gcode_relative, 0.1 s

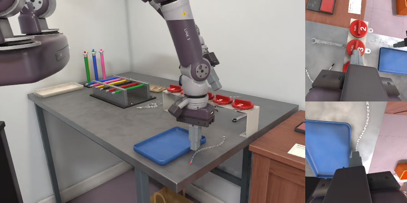R 484 -132 31, -1 0 -100, 70 -72 0, 0. L 635 57 141, 27 -51 -82, -88 -48 1, 0. Base. Camera 248 -763 393, 17 93 -32, 98 -20 -6

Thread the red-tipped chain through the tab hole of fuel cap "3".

T1 G91 G1 X1.2 Y-0.9 Z0.1 A0.0 B0.1 C-2.5 S0.0
T2 G91 G1 X-0.4 Y-0.5 Z-0.1 A0.0 B0.0 C0.0 S34.0
